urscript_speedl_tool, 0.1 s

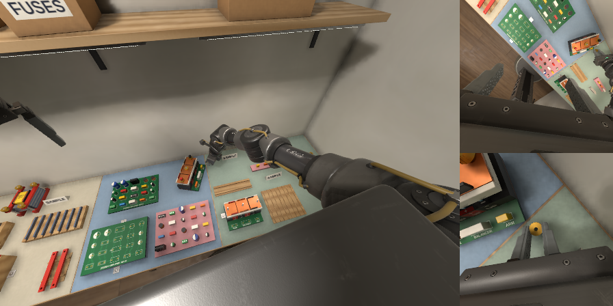R -122 768 529, -33 94 10, 28 0 96, 20. L -400 236 173, 0 100 0, 64 0 77, 110. Base. Head -20 52. Camera 795, 0 79 62, 100 0 0

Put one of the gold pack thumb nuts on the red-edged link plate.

speedl(in_tool([-0.020, -0.085, -0.127, 0.19, -0.01, -0.56]), a=5) # right
rq_move(255) # right
speedl(in_tool([0.000, 0.000, 0.000, 0.00, 0.00, 0.00]), a=5) # left
rq_move(0) # left
set_base([0.000, 0.000, 0.00])
set_head([0.00, 0.00])
